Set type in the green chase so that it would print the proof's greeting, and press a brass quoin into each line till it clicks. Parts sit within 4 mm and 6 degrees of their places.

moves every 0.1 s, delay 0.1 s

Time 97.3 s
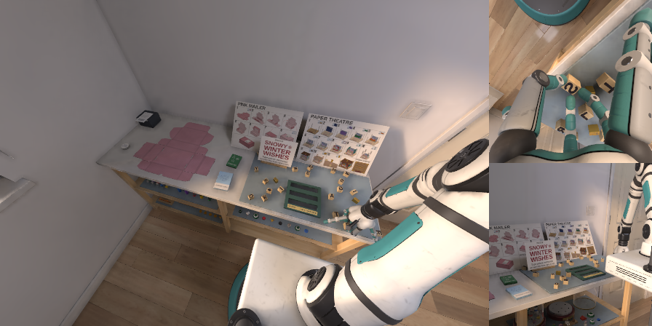C552 R624699313500600500539500592028t500478647i610464632m512517646r487518647l390464632e589547279

Rt500500499m501501501r503496500
Rt500504498m499498499r501498499
Rt500507496i499501501m498496497r503496497l501501501
Ri496502504l505502504
R500500499i494502505m498496498r503498498l506502505
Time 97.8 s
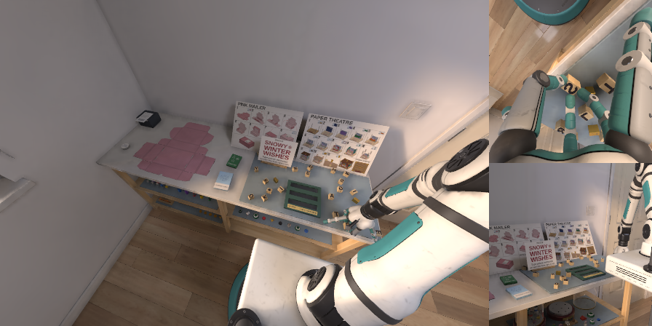C552 R624700313500600500539500592025t500478647i610464632m512516646r488516647l390464632e589547279

R500496499i494502504l505502504
R499489500t500505498i496501503m499496499r502499499
R498481501500496500500i496501503m498495498r501500499
R496477505501489499500i495502503m498497499r500499500
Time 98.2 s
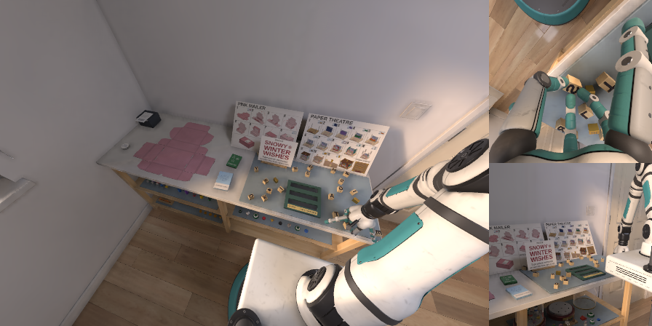C552 R624698313500600500540500592021t500482645i602467638m512516646r490514645l399467639e588546278

R492480512501478499500t500500501i498500501m498498499r499500500l497499497
R489486518501466499500t500501500i501500499l495498496
R487492523502457499500i501500499
R485495526502453499500i501500499m498497499l494498495
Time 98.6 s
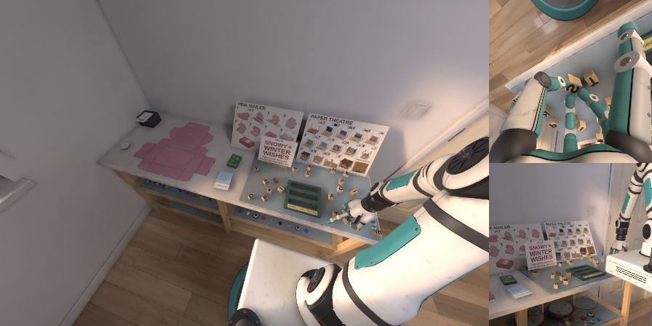C552 R621690318501600501509499600021t500482646i600467640m512516646r490514645l400468640e582542276

R484496527502451498500t500502499r501500500
R484497527502451497500r501499500
R484497526502451497500t500503499i499500501m497496498l497499497
R484497526501451497500i497501502l497499498
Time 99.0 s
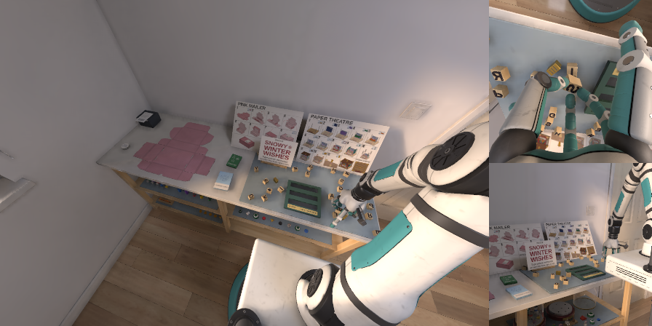C552 R615688330502600505441497581021t500482646i600468639m511516647r490514645l398467639e579542279

R484499526501451497500
R484501526501451496500i497501502m497495498r501499500l498499498
R485501527502451496500t500503499i497501501
R484502526502451495500
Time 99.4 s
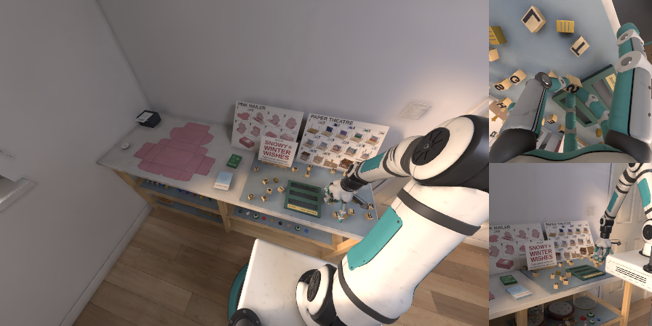C552 R608688341503600507402501521020t500483646i598468641m511517647r491513645l397467638e576544284

R484502526501451495500m497494497r501499499l503501502
R485503526501452494500l505502503
R486504524501455495500
R488505521501461495500
